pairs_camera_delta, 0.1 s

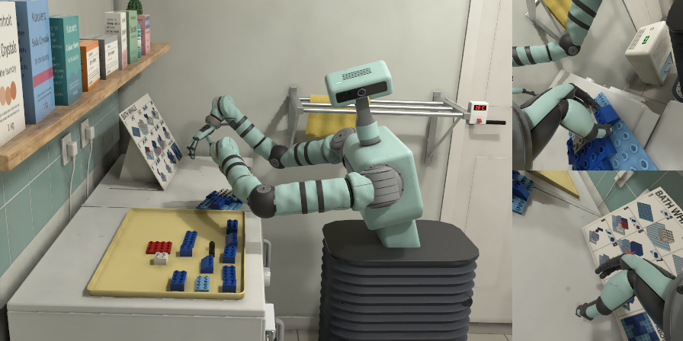R -204 -59 2188, -3 95 30, -85 13 -51, 64, tips 13 1 104, 18 78 105, 3 78 105. L -60 85 1914, -4 96 29, -32 26 -91, 18, tips 13 -18 104, 13 -60 105, 5 -37 52. Base. Camera 1527, 4 -95 -30

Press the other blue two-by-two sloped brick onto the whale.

R: position x=+0 y=+0 z=+0 grip=+1 thumb thumb_x=-1 thumb_y=+0 thumb_z=+0 index index_x=+0 index_y=+0 index_z=+0 middle middle_x=+0 middle_y=+0 middle_z=+0 | L: position x=+0 y=+1 z=+0 grip=+5 thumb thumb_x=+0 thumb_y=+3 thumb_z=+0 index index_x=+1 index_y=-3 index_z=+0 middle middle_x=+0 middle_y=+0 middle_z=+0 | base forward=+0 left=+0 turn_left=+0.0
